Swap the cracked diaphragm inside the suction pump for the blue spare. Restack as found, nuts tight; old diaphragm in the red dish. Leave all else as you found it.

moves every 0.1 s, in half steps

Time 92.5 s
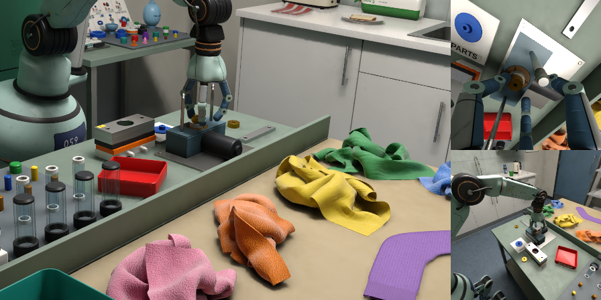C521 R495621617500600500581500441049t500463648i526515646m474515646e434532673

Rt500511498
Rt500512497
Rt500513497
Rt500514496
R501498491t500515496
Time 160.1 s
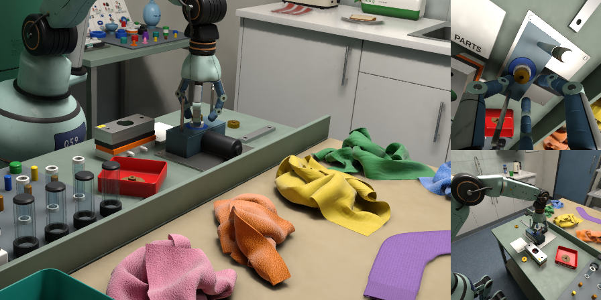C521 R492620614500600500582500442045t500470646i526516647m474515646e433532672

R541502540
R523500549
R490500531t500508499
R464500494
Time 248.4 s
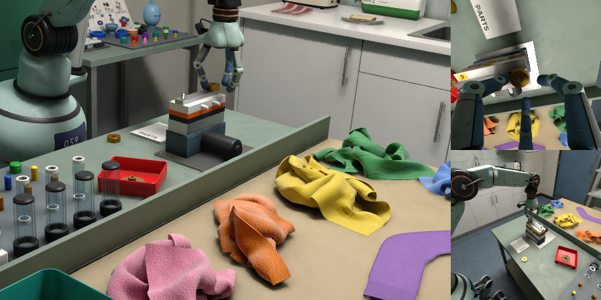C521 R504604630500600499598500519050t500462648i526515646m473515647e434528681

R499500532t500504499
R505500530t500507499
R496500519t500508498
R478500504t500509498
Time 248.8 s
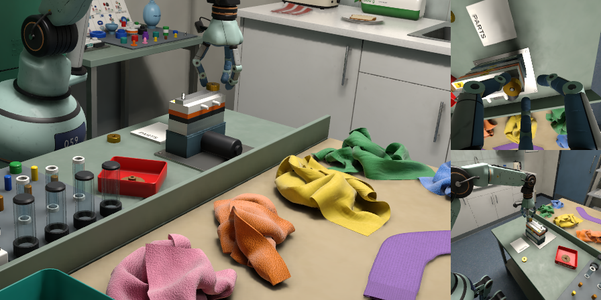C521 R503604635500600500598500518048t500464648i526515646m473515647e432526684

R475500486t500508498
R483500472t500503499
R495500474500466500500t500500501
R500500487500422500500t500499501
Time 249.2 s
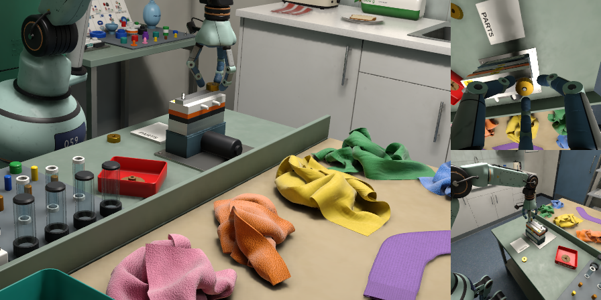C521 R499604631500600500596500529044t500471646i526515646m473515647e430525682

R499500498499398503500
R498500501499390503500
R501500502500388500500
R500500500500390500500
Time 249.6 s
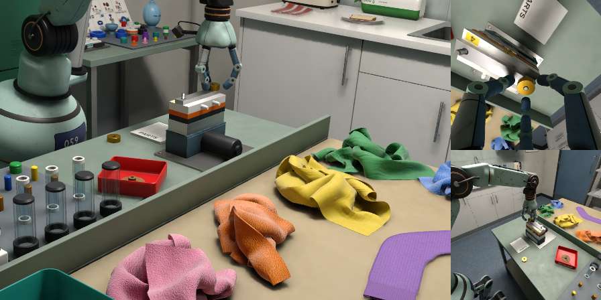C521 R499604631500600500546500589045t500470647i526515646m473515647e430525682

R500500500498390501500
R500500500498390501500t500503500i498500501m503498500
R500500500499392503500t500506500i491496501m505497500
R500500500501390502500i492496500m505497499
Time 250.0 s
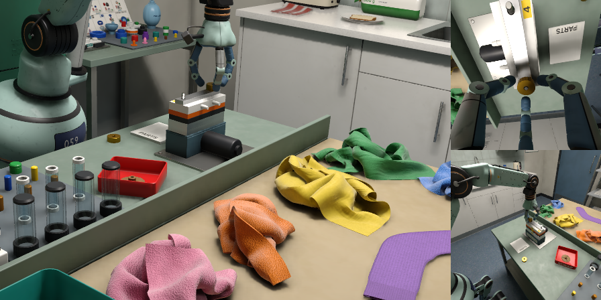C521 R499604631500600500465500594040t500473647i525514647m475514647e431525682

R500502500500422500500t500506500i495497500m505497500
R500502500500466500500t500502499i498498499m502499499
Rt500505498i493495497m507496497
Rt500509496i486492493m513493494
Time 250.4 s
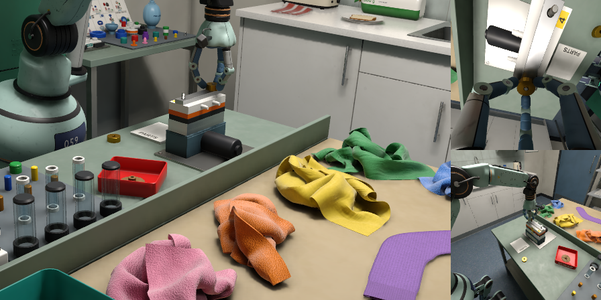C521 R499604631500600500435500576028t500478646i519511647m481511646e431526682

Ri488493494m510494495
Rt500509496i487492493m511494495
Ri487492493
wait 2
R500500500499534498500
R500500500499578498500
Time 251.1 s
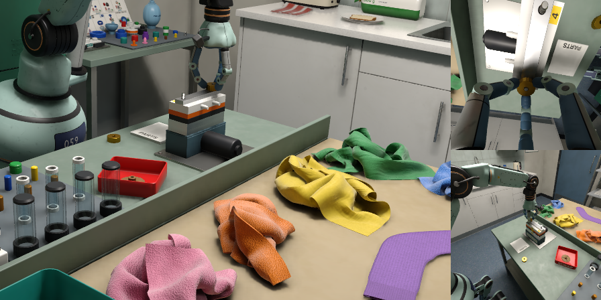C521 R499604631500600500450500587026t500479646i519510646m482511645e430525682

R500500500500602500500
R500500500502610499500t500510496i485492493m512492494
R501500502502610499500t500511495i483491491m514491492
R500498500500610500500t500513494i481490490m516490491
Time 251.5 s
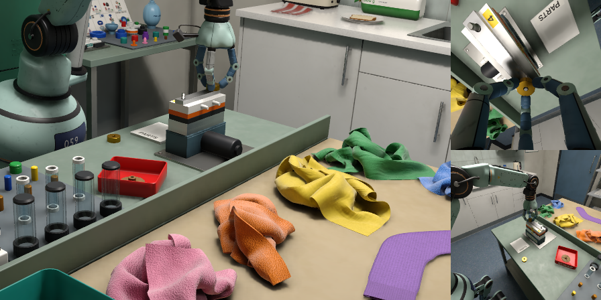C521 R499605631500600500520500598026t500479646i518510646m482510645e431525682

R500498500500610500500
R500498500499608498500
R500498500499610498500
R501498502501612497500
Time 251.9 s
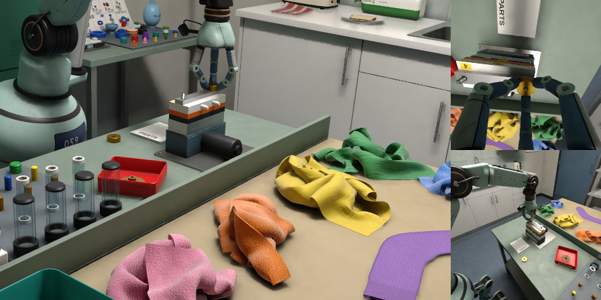C521 R499605631500600499586500551026t500479646i518510646m482510645e430525682

R500498500502610499500
R500498500502610499500t500512495i483492492m514492493
R501498502500610500500t500509496i487494494m510493495
R501498502499610498500i486494493
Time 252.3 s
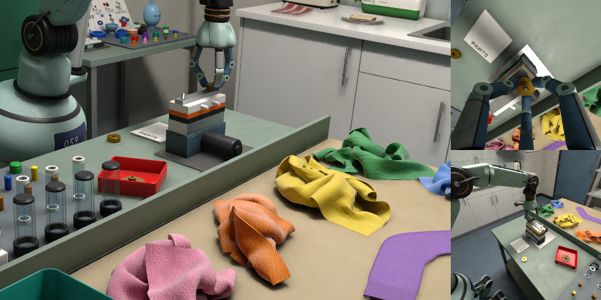C521 R499605631500600500592500461026t500479646i519509646m483511645e431525682

R501500502499610498500t500511495i483493491m512490493
R501498502501610497500t500513494i480494490m514488492
R500498500502590499500t500514494i479496490m514484491
R499498498500558500500i479500491m512480490
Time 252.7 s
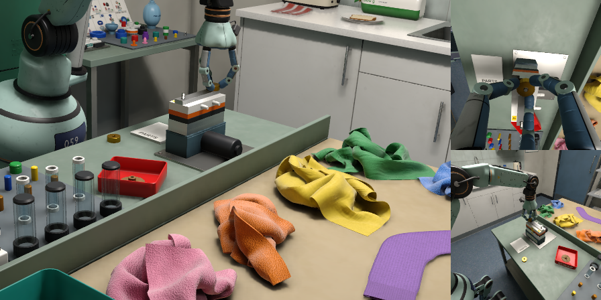C521 R499605631500600500549500413026t500479645i520504645m485516645e431525682

R500500500500476500500i477502491m511478490
Ri477503491m510478491
hold
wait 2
Rt500508497i490498496m509491495
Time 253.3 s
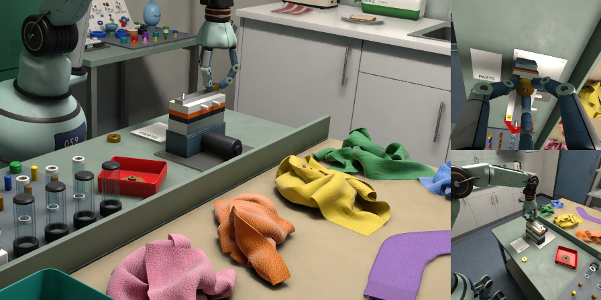C521 R499605631500600500558500419026t500479646i517509645m481512646e431525682

Rt500501500i499499500m501499500
Rt500498500i502501500m499501500
R497496499500500500500t500496500i503502500m497502500
R497478499500492500500t500493500i506505500m494502500
R494456500498478501500t500498500i502502500m498500500
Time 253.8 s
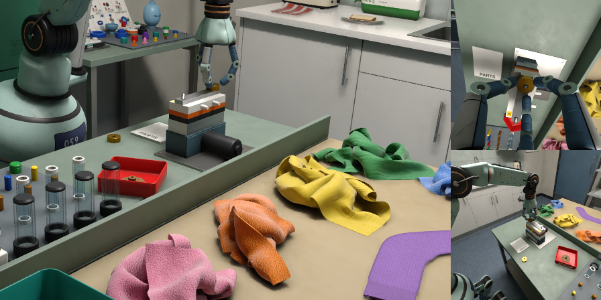C521 R499601631500600500562500422036t500474646i521512646m477515646e430525682

R476454498498458501500t500498500i503502500m498500500
R452468497500438500500
R428498495500418500500
R410528493499404503500t500499501i501501501
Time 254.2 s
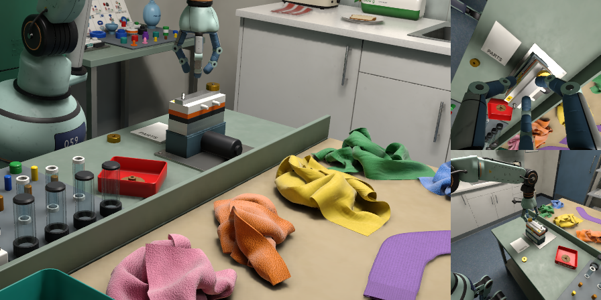C521 R487597630501600499593499463038t500473646i523513646m477514646e423519686

R405546493499396503500i501501501
R407556492499392503500m499500501
R412564493499392503500
R414566492499392503500m499500500
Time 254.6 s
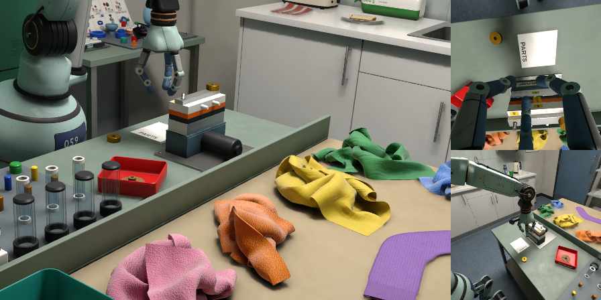C521 R469608628501600499595499531040t500472647i524514647m476514647e414514689

R414568492500390504500
R416570493499392503500
R417574495499392503500
R421570494499396503500
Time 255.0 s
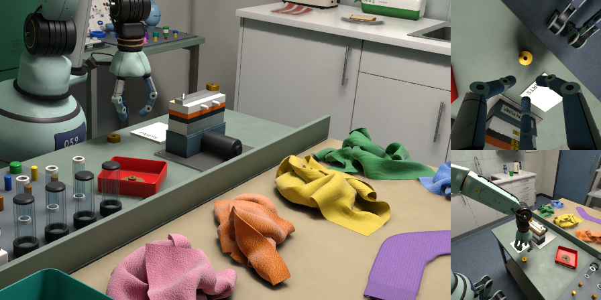C521 R450624627501600500543500590040t500472647i524514647m476514646e411513689

R438558494499414503500
R456544495499434503500
R476524498498464501500
hold
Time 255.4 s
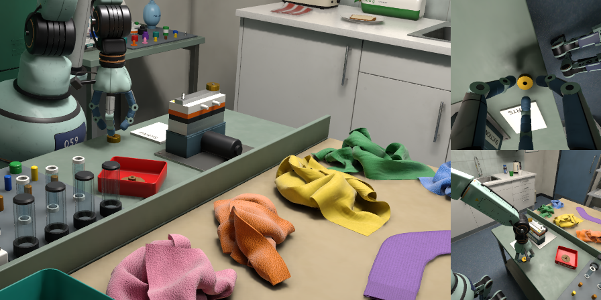C521 R440634626501600499495501600040t500472647i524514647m476514646e410514686

hold
R503500501501500502500
hold
hold
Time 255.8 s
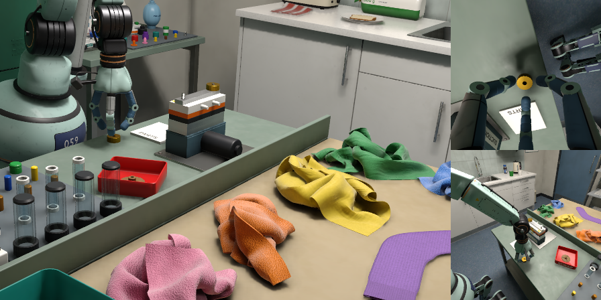C521 R440634626500600500495500600040t500472647i524514647m476514646e411514686

hold
R502514499
R506528498t500506500i495497500m504498500
R506526498
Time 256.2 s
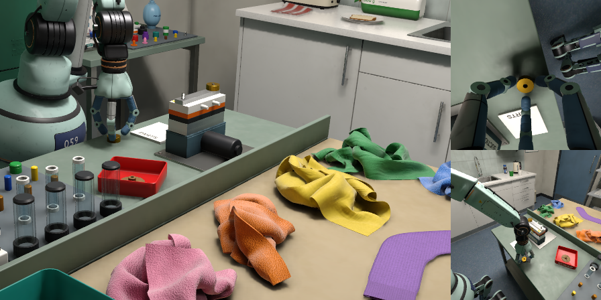C521 R441637626500600500495500600036t500475647i522513647m477514646e412515684

R502516499t500506500
Ri497498500m504498501
Rt500504498i496498498m503498499
R500500500t500508496i490494495m508495496
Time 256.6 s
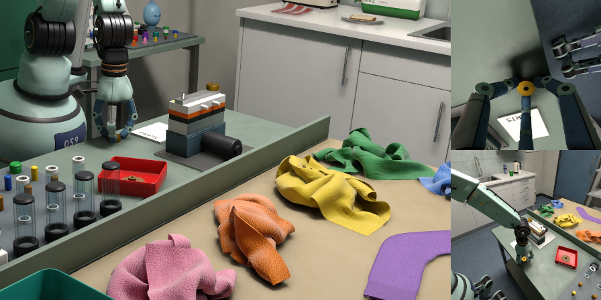C521 R441639626500600500495500600028t500479647i519511647m480512647e413516683

Rt500510495i488493494m510494494
Rt500510496i487492494m512493494
Rt500510496i487492493m512493494
R500496500t500511496i486491493m512492494
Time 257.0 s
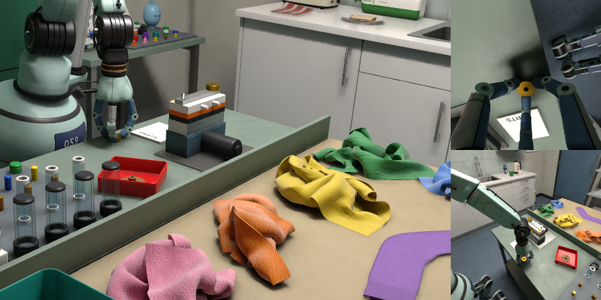C521 R441639626500600500495500600026t500480646i518511646m481511646e413516683

R502476499500496500500m513492494
R506452498500492500500t500511495
R519432493500488500500m514492493
R533418485500484500500t500513494i485490492m515492493
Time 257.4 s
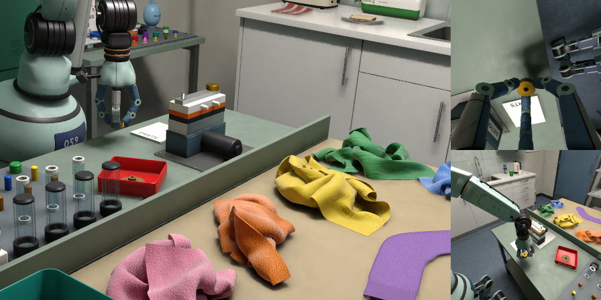C521 R444627625500600499488501599026t500480646i518511646m481511646e411514687

R547418478502480499500t500514493i483489490m517490491
R557426474502480499500t500515493i482489490
R564432472500480500500
R570436469500480500500
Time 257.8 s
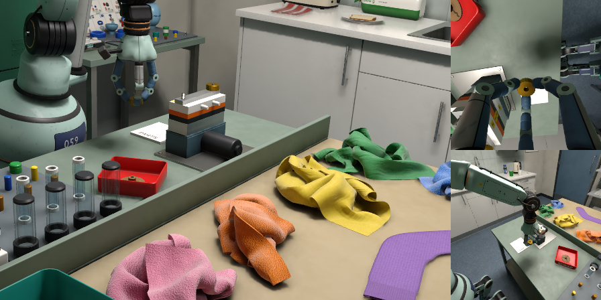C521 R455613620500600500474500597025t500480646i518511646m481511645e412514687

R575444467500480500500
R576452465500480500500
R581460465500482500500
R579470466499482498500
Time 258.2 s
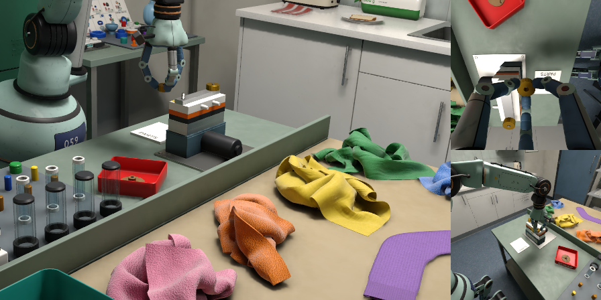C521 R474601611500600500459500591025t500481646i518511646m481511645e419520679

R564486472499486498500
R543498479499490498500
R522502490
R506500498500498500500
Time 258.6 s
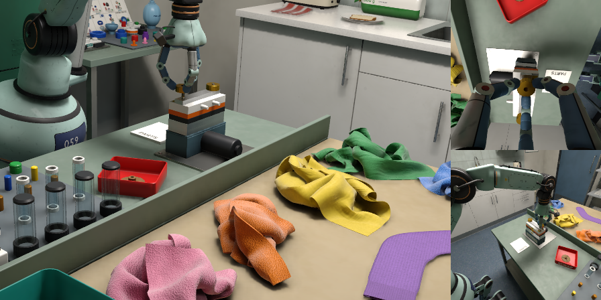C521 R482600608500600500453500588025t500481646i518511646m481511645e426527673

R500498500
hold
hold
R499500498
R499502498
